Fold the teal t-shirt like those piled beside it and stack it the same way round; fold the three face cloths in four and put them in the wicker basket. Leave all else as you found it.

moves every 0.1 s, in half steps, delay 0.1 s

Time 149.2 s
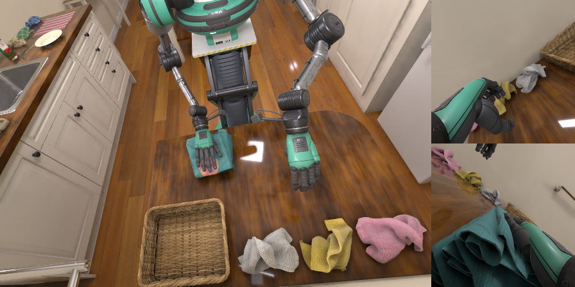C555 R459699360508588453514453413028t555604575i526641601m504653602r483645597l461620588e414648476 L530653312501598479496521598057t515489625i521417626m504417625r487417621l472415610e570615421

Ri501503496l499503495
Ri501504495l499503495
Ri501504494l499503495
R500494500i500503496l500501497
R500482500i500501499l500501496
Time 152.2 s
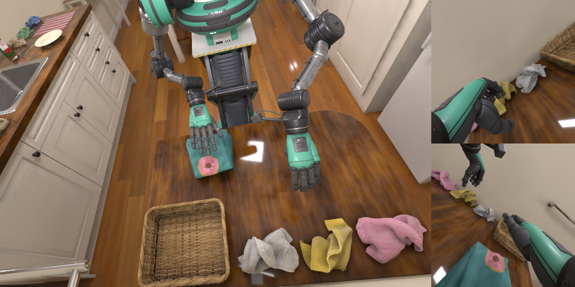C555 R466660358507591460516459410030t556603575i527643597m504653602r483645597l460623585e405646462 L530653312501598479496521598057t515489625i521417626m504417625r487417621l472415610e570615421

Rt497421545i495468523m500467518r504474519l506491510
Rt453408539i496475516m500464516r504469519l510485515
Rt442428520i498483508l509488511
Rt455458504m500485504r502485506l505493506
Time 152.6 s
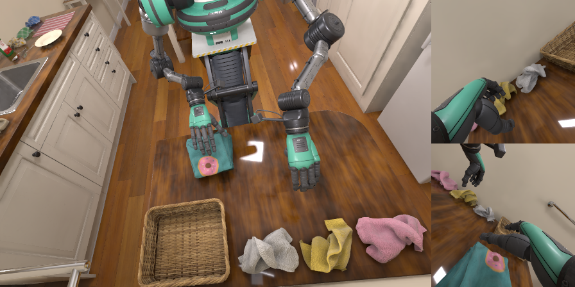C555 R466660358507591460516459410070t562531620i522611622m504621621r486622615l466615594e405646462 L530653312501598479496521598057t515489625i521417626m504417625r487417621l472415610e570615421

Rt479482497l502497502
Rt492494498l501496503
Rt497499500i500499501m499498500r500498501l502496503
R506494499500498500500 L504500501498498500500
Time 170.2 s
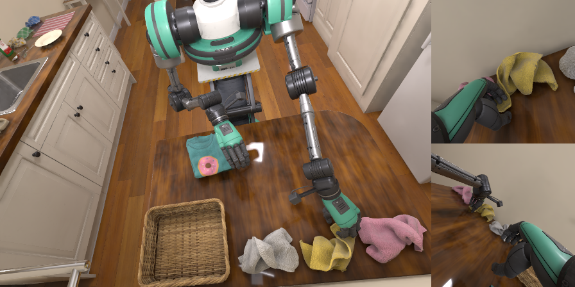C555 R492662338515592465537462415057t515511625i521582625m504583625r488584621l472585609e424669427 L559691284507599489448513584026t515473624i521432625m504433625r487433621l473432610e550643396

L501500496496500499500t500498501
L501500496495500497500t499502502i500501501m500503501r500502500l500502500
L502500498495500497500t500500501i499500500m500500501r500504500l500504500
L504500497495500497500t501484495i499508498m500504499r500505500l500505500
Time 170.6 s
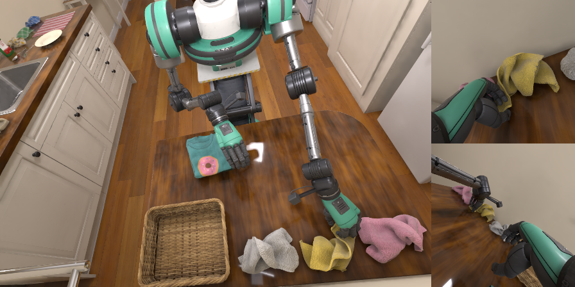C555 R492662338515592465537462415057t515511625i521582625m504583625r488584621l472585609e424669427 L559691283508599487448516584017t515469624i521437625m504437625r487437621l473435610e550643396

L504502497495500497500t503471488i499516495m500508497r500505500l500505500
L502502498495500497500t504468484i500518493m500510496
L502500498493500497500t503476487i500514494r500502500l500502500
L502500498493500495500t503480490r500502500l500502500
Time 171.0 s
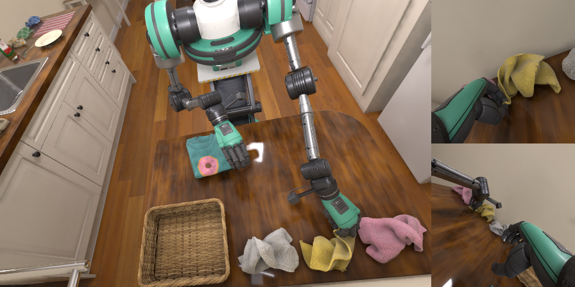C555 R492662338515592465537462415057t515511625i521582625m504583625r488584621l472585609e424669427 L560691283511598483449520583000t516454620i520442624m504443623r487442621l472440610e550644397

L500500500495500497500t502483492i499514495
Lt502485493m501505499r500502500l500502500
Lt502487494i499513496r500502500l500502500
Lt502488495r500502500l500502500
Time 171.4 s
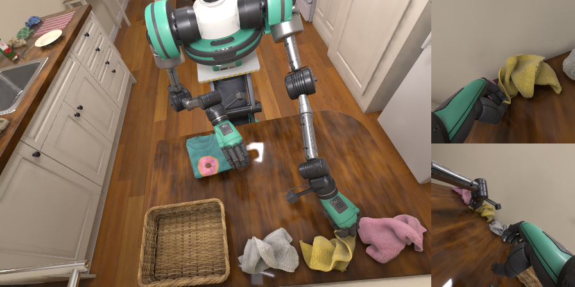C555 R492662338515592465537462415057t515511625i521582625m504583625r488584621l472585609e424669427 L560691283513597480449524583000t516453620i521442625m504444623r487445621l472443610e550645398

Lr500502500l500502500
Lt502484492i499515494m500506498r500502500
Lt503477488i499519492m500508497l500502500
Lt504476487
Li499520491m500508496r500501500
Lt503477487m500509496r500502500
Li495519492l500501500
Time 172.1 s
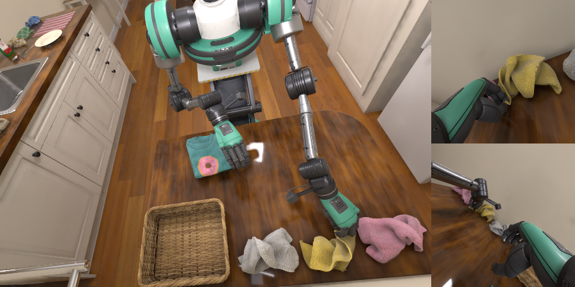C555 R492662338515592465537462415057t515511625i521582625m504583625r488584621l472585609e424669427 L560691282513597480449524583000t516451620i525444625m504444624r487447622l472446610e550645398

Lt503477487i491515494m501511496
Li492516493r500501500
Lt505478487i497519491r500501500l500501500
Lt505477487m501512495r500502500l500502500
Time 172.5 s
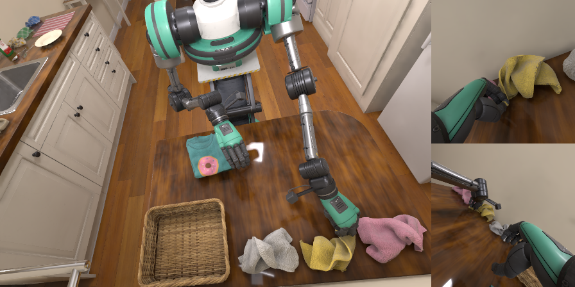C555 R492662338515592465537462415057t515511625i521582625m504583625r488584621l472585609e424669427 L560691282513597480449524583000t514450620i522445625m503444625r487449622l472447610e550645398

hold
Li493518492
hold
R498500500498498500500 L500494500t504477486r500501500
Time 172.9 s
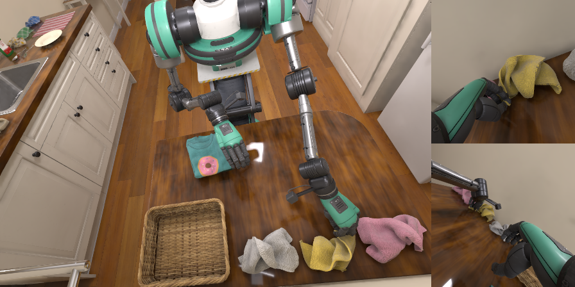C555 R492662338515592465537462415057t515511625i521582625m504583625r488584621l472585609e424669427 L560691282513597480449524583000t516449620i527446625m503444626r487450622l472449610e550645398

R496500503e477498496 L500484502498502500500t505477486i495519491m502512494
R494500503498496498500e466494492 L501474504498502498500i496520491
R495500505498494498500e464494493 L499468506498502498500
R493502505498492498500e469496500 L497462507498504498500
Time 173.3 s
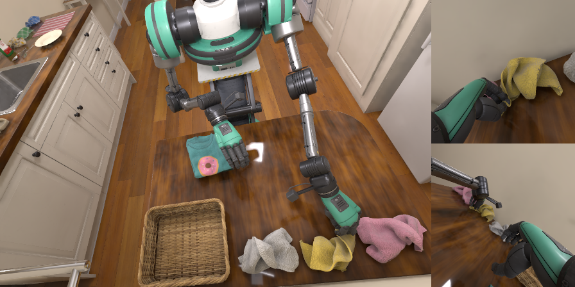C555 R491662338516592464539461417057t515511625i521582625m504583625r488584621l472585609e420669426 L560688283513597479450525583000t515449620i525446625m504444626r487451622l472449610e551646399

R493502505495492497500e475498507 L495460507e520504508
R493502505495492497500 L496458509498504498500
R491502506496492499500 L496458511498506498500
R489500506495492497500 L496456513498508498500
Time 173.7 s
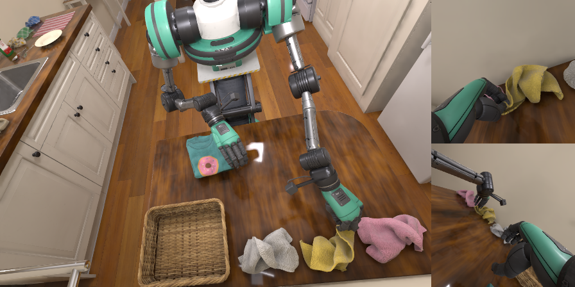C555 R490662339520591463543458420057t515511625i521582625m504583625r488584621l472585609e415668427 L559680284513596477452527584000t515449620i523446626m504444626r487451622l472449610e555647401

R489502506495492497500 L495456515498508498500
R489504508495490497500 L493454518496508499500
R489504506495490497500 L492454520496508499500
R489504506495490497500 L492454522498510498500
